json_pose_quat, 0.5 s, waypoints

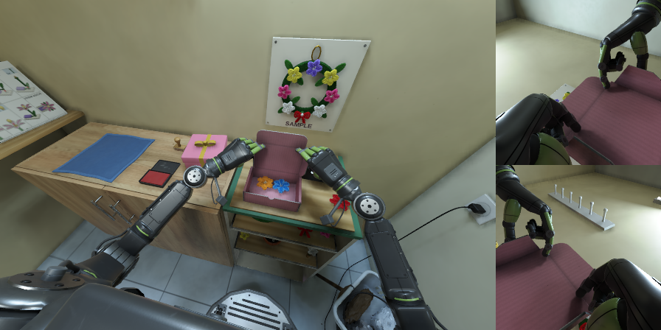R 540 -69 970, 81 45 -38, 3 61 79, 30, tips 15 16 124, 15 78 125, 6 44 74, -9 41 66, -21 40 59. L 539 87 964, 82 -44 -37, -4 61 -79, 30, tips 15 -16 124, 15 -78 125, 6 -44 74, -10 -40 66, -21 -39 60. Base. Camera 100 18 1345, 69 16 -71, 22 -97 0
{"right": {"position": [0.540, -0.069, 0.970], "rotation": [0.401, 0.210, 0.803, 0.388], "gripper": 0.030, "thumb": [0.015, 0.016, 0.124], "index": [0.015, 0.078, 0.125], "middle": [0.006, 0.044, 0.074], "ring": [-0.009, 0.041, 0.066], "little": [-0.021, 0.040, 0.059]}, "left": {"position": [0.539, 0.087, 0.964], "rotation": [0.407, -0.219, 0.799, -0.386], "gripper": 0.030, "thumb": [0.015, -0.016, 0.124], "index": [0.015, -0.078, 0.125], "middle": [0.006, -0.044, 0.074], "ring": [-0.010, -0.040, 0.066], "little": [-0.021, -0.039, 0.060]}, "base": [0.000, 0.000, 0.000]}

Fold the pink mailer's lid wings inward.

{"right": {"position": [0.538, -0.059, 0.968], "rotation": [0.398, 0.209, 0.804, 0.391], "gripper": 0.015, "thumb": [0.021, 0.021, 0.124], "index": [0.015, 0.078, 0.126]}, "left": {"position": [0.537, 0.078, 0.962], "rotation": [0.404, -0.217, 0.800, -0.388], "gripper": 0.016, "thumb": [0.020, -0.021, 0.124], "index": [0.015, -0.079, 0.125]}}
